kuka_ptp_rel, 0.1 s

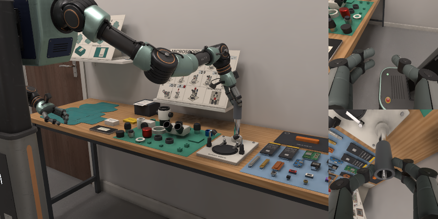R joints 17 52 73 35 -78 -50, 519 -659 192, 25 -31 -92, 79 61 1, 27, tips 0 -22 145, 12 22 146, -12 22 147. L joints -36 17 115 77 -78 -7, 217 91 101, 0 -88 -47, -100 0 0, 30, tips 0 24 145, 12 -23 146, -12 -23 146. Torso joints 803. Base. Camera -756 -1019 532, 84 47 -27, 48 -87 -3

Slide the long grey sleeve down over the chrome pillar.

R: PTP_REL {A1 -0.04, A2 -1.16, A3 -1.52, A4 -0.95, A5 1.51, A6 -0.52}
R: GRIP(11.8)
L: GRIP(29.5)
